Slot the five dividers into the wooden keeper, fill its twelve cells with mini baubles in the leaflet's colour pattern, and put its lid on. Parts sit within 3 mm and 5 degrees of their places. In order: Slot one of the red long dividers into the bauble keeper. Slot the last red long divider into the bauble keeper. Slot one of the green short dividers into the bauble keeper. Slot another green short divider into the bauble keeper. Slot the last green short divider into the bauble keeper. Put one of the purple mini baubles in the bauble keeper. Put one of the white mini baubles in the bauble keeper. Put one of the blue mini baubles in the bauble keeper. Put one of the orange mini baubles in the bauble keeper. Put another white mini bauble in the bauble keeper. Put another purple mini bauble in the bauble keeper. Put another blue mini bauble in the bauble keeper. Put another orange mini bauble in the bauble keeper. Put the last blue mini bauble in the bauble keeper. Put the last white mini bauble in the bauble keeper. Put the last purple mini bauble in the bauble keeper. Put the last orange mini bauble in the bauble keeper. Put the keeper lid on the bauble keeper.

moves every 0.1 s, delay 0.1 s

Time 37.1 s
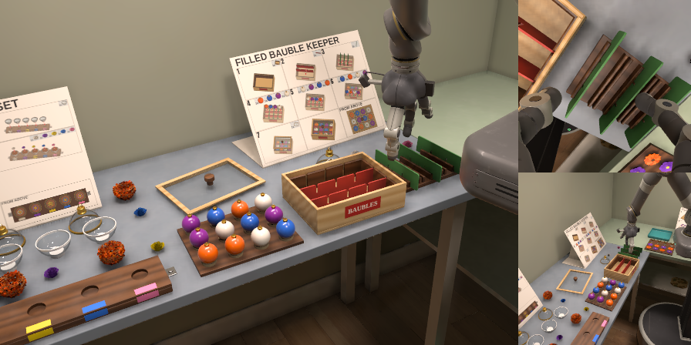C530 R576639518504600507554492584080t500440676i530621661m500544678r470621660e561491455

R527501512500516499500t500509500m500488500
R526501512500516499500t500511500m500488500
R526502511500515500500t500512500m500488500
R526503511500515500500t500512500m500488500
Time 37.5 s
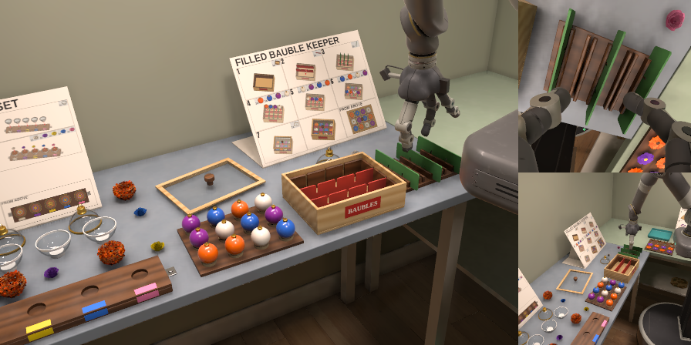C530 R587640523506600506573491568056t500451676i530621661m500530678r470621660e561494461

R525504511500514500500t500512500m500489500
R521505510500512500500t500513500m500495500
R518506508501510500500t500513500m500496500
R512508505501507499500t500513500
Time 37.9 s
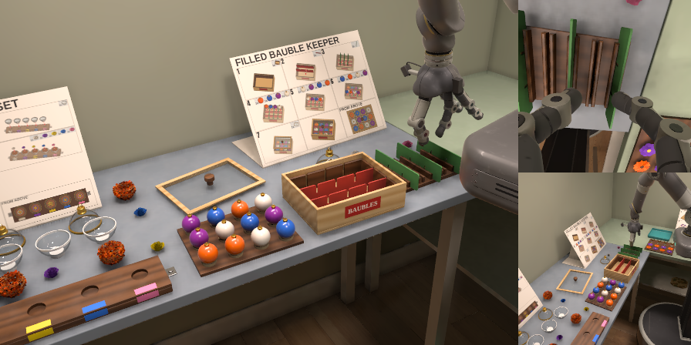C530 R599642529507600504586492550028t500466676i530621661m500517678r470621660e562499470

R507509503500504499500t500513500
R503507501t500504499m500494498
R501505500t500510496i500501499m500483493r500501499
Rt500503499i500504496m500499499r500504497
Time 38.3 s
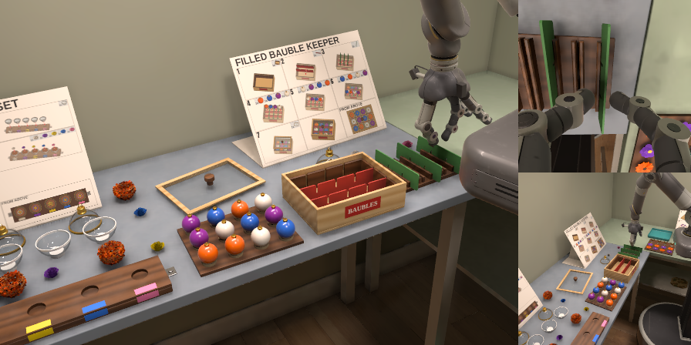C530 R602645530508600504589491545014t500477676i530621661m500515678r470621660e561501473

Rt500509498i500502498m500493497r500502498
Rt500500502i500505496m500510504r500504496
Rt500501500i500504496m500501501r500501499
R500500500t500499501i500505496m500508503r500502498
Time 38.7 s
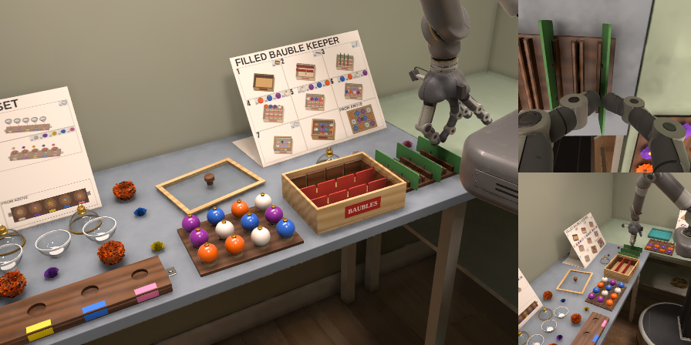C530 R602646530508600504589491545001t500484674i530620661m500508675r470623659e561502473

R500502500i500505496
R501504501i500503497
R502508501t500500501i500503497
R502511501
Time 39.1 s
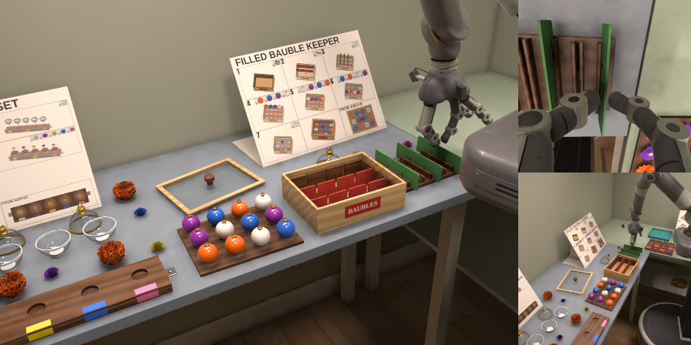C530 R602646530508600504589491545009t500482675i530623658m500515678r470624657e561502474

R501511501
R500509500
R500506500
R500504500
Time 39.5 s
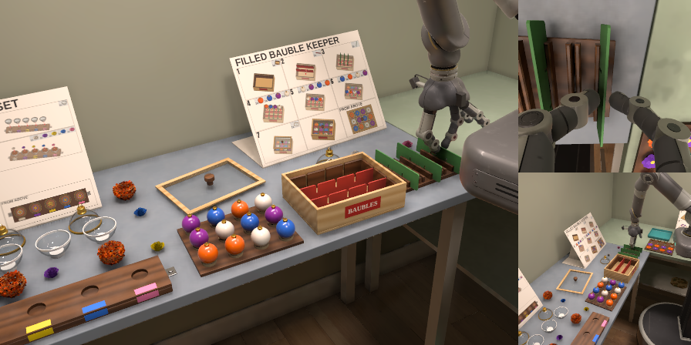C530 R603651530508600504589491545010t500482676i530624657m500515678r470625657e561505478

hold
hold
hold
Rt500506500m500495500
hold
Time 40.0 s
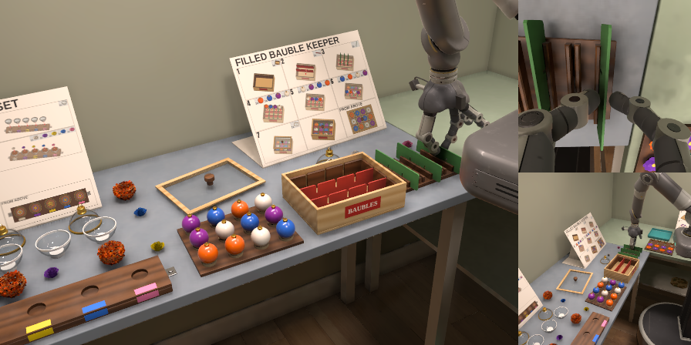C530 R603652530508600504589491545009t500482676i530624657m500515678r470625657e562505478

Rm500495500
Rt500506500m500495500
R500497500t500502499m500498499
R501493500t500503498i500496504m500496498r500496504e498497495
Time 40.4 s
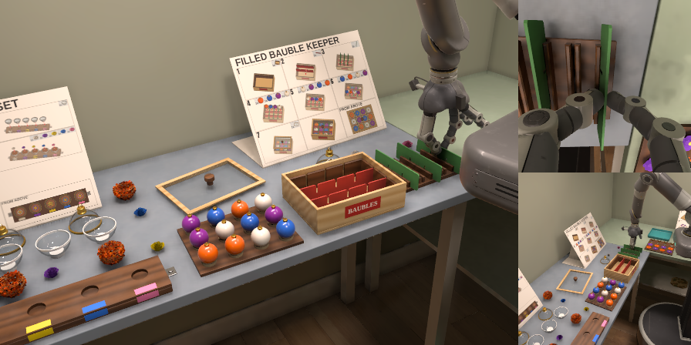C530 R602652530508600504589491545000t500488677i530624657m500511679r470625657e562505478

R501487500i500493506r500494506e498493491
R500479500t500505498m500494498r500493506e500488486
R498474499e500486482
R495475497500501500500i500495504r500497502e498487480
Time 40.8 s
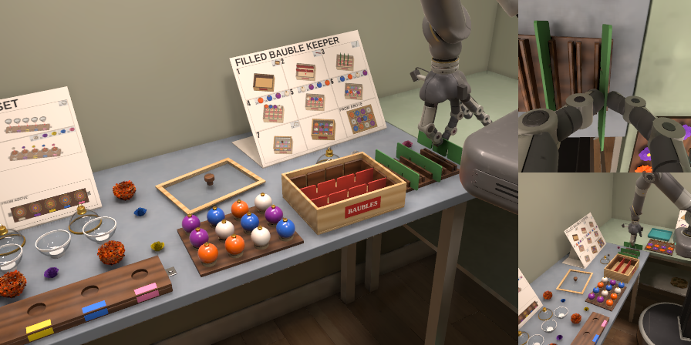C530 R602643530508600504589491545000t500488676i530618663m500511678r470618663e561501472

R487479492t500504499i500495504r500496503e494488476
R476482486r500495503e490489470
R466484481500501500500e486491464
R460487478r500496503
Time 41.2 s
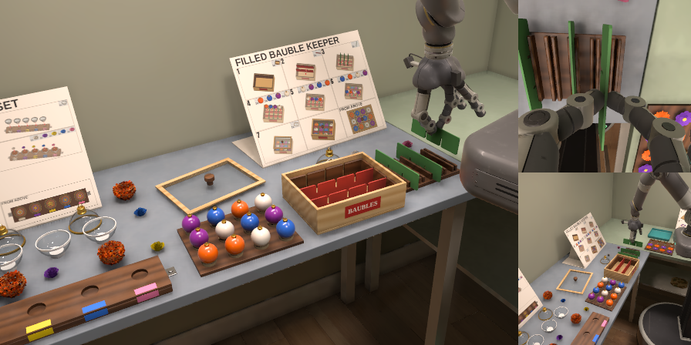C530 R595635526508600504589491544000t500488676i530614666m500511678r470613666e560496463

R457491476500501500500
R457493475
R457494476500501500500
R457496476499502500500
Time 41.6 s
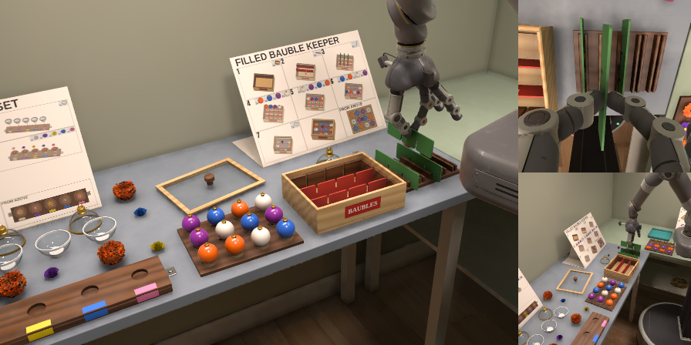C530 R576631515508600505590491542000t500488676i530613667m500511678r470611668e554494445

R458498476
R459500477500501501500
R463501479500501501500
R468503482
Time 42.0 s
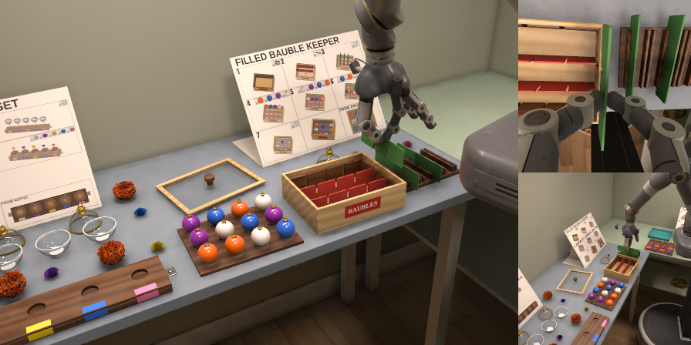C530 R558630504508600505591491540000t500488676i530613667m500511678r470611668e549495429

R475506486500501500500
R482509490e490510490
R489510494e492509497
R496508498e496505502
